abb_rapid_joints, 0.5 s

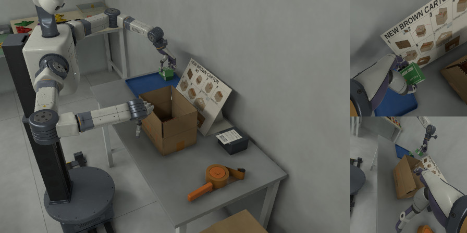R joints 42 86 -44 104 130 -68 -70, 430 -351 284, 3 17 -99, 21 96 17, 96, tips 15 -36 106, 21 130 107, 4 131 108, -13 130 104, -31 125 83. L joints 89 48 -95 93 76 -66 70, 608 212 235, -23 -30 -93, -91 -26 31, 53, tips 16 -13 124, 21 -80 125, 4 -80 125, -12 -80 122, -27 -77 109. Torso joints 744. Base. Camera 428 -1485 1154, 11 80 -59, 99 -13 0
T_ROB_R: MoveAbsJ [42.3,86.1,-44.5,104.4,130.2,-68.5,-69.9], vmax, fine, tool0;
T_ROB_R: g_MoveTo 96.0;
T_ROB_R: Set_thumb [14.7,-36.1,106.3];
T_ROB_R: Set_index [21.1,130.1,107.1];
T_ROB_R: Set_middle [3.5,130.7,108.1];
T_ROB_R: Set_ring [-12.7,130.3,104.3];
T_ROB_R: Set_little [-30.8,125.1,83.3];
T_ROB_L: MoveAbsJ [88.9,48.2,-95.0,92.6,76.3,-65.7,69.9], vmax, fine, tool0;
T_ROB_L: g_MoveTo 52.6;
T_ROB_L: Set_thumb [15.6,-12.5,124.1];
T_ROB_L: Set_index [21.1,-79.9,125.4];
T_ROB_L: Set_middle [4.2,-80.3,125.4];
T_ROB_L: Set_ring [-12.5,-79.7,121.9];
T_ROB_L: Set_little [-27.3,-76.6,109.0];
Set_torso [743.6];
Set_base [0.0,0.0,0.0];

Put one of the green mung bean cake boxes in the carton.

T_ROB_R: MoveAbsJ [42.5,86.2,-44.3,104.4,130.4,-68.8,-69.8], vmax, fine, tool0;
T_ROB_R: Set_thumb [14.6,-36.2,106.2];
T_ROB_R: Set_index [21.0,130.3,107.2];
T_ROB_R: Set_middle [3.6,130.8,108.4];
T_ROB_R: Set_little [-30.8,125.2,83.3];
T_ROB_L: MoveAbsJ [94.7,32.5,-95.5,99.0,71.1,-77.4,95.8], vmax, fine, tool0;
T_ROB_L: g_MoveTo 37.6;
T_ROB_L: Set_thumb [14.3,-34.5,120.2];
T_ROB_L: Set_index [21.1,-66.6,123.5];
T_ROB_L: Set_middle [4.6,-73.0,124.2];
T_ROB_L: Set_ring [-12.8,-76.3,121.2];
T_ROB_L: Set_little [-27.2,-75.5,109.0];
Set_torso [740.9];
